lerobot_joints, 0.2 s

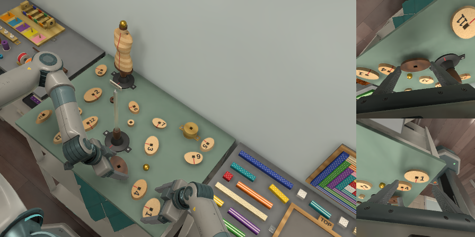R joints 101 71 -120 122 -68 56 112, 428 -281 56, -14 49 -86, -96 -27 0, 110. L joints 78 9 -99 128 -137 93 -82, 469 -85 42, 47 -20 -86, 38 92 0, 96. Torso joints 660. Base. Camera 51 -503 1199, 52 27 -81, 60 -79 13
{"right_j1.pos": 100.7, "right_j2.pos": 71.0, "right_j3.pos": -119.7, "right_j4.pos": 122.1, "right_j5.pos": -67.8, "right_j6.pos": 56.3, "right_j7.pos": 112.1, "right_grip.pos": 86, "left_j1.pos": 78.0, "left_j2.pos": 8.7, "left_j3.pos": -99.2, "left_j4.pos": 128.3, "left_j5.pos": -137.0, "left_j6.pos": 93.3, "left_j7.pos": -82.5, "left_grip.pos": 75, "t1.pos": 660.0, "forward.pos": 0.0, "left.pos": 0.0, "turn_left.pos": 0.0}

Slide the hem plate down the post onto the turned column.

{"right_j1.pos": 100.7, "right_j2.pos": 71.0, "right_j3.pos": -119.7, "right_j4.pos": 122.0, "right_j5.pos": -67.8, "right_j6.pos": 56.3, "right_j7.pos": 112.1, "right_grip.pos": 86, "left_j1.pos": 83.4, "left_j2.pos": 6.9, "left_j3.pos": -92.1, "left_j4.pos": 129.9, "left_j5.pos": -127.3, "left_j6.pos": 98.9, "left_j7.pos": -79.1, "left_grip.pos": 73, "t1.pos": 660.1, "forward.pos": -0.1, "left.pos": -0.1, "turn_left.pos": 0.0}
